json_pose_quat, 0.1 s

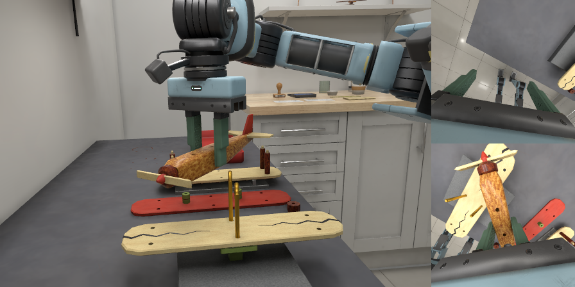R 541 -230 150, 0 0 -100, 59 -80 0, 34. L 445 169 202, 0 0 -100, 0 -100 0, 110. Base. Camera 713 254 288, -35 -91 -22, -93 36 -3
{"right": {"position": [0.541, -0.230, 0.150], "rotation": [0.001, -0.950, -0.313, 0.000], "gripper": 0.034}, "left": {"position": [0.445, 0.169, 0.202], "rotation": [0.001, 1.000, 0.001, 0.000], "gripper": 0.110}, "base": [0.000, 0.000, 0.000]}

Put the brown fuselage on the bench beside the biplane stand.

{"right": {"position": [0.543, -0.273, 0.115], "rotation": [0.001, -0.993, -0.121, 0.000], "gripper": 0.028}}
